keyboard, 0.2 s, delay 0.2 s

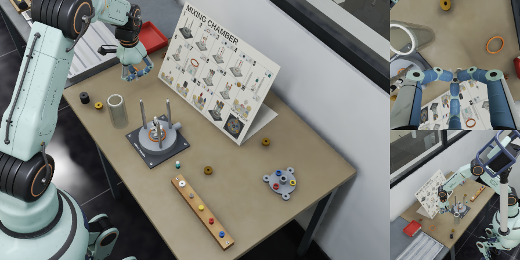R -212 1102 1039, 0 100 1, 45 0 89, 12, tips 0 -13 132, 12 6 133, -13 7 132. Base. Camera 1235, -1 81 59, 100 1 0

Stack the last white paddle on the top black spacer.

> d18 r25 s44 x12
